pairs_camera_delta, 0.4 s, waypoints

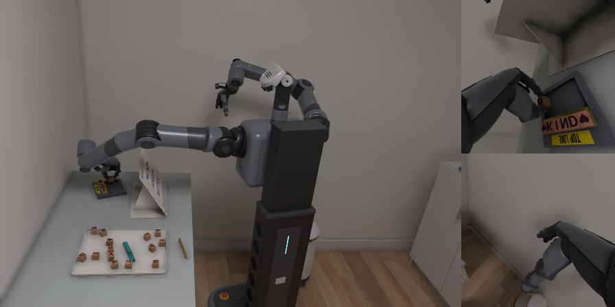R -40 -219 1946, -8 90 42, -32 -43 85, 96, tips 17 -13 122, 29 106 123, 6 107 125, -18 107 121. L -556 104 1797, -21 74 63, -73 31 -61, 7, tips 16 -30 123, 25 -62 125, 6 -45 63, -14 -43 57. Base. Camera 959, 8 -90 -42

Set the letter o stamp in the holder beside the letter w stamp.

R: position x=+0 y=+0 z=+0 | L: position x=-3 y=+19 z=+10 rotation rx=-0.1 ry=+0.4 rz=-0.1 grip=-7 thumb thumb_x=+2 thumb_y=-10 thumb_z=-3 index index_x=-1 index_y=+10 index_z=-3 middle middle_x=+0 middle_y=+0 middle_z=+0 ring ring_x=+0 ring_y=-1 ring_z=+0 | base forward=+0 left=+0 turn_left=+0.0
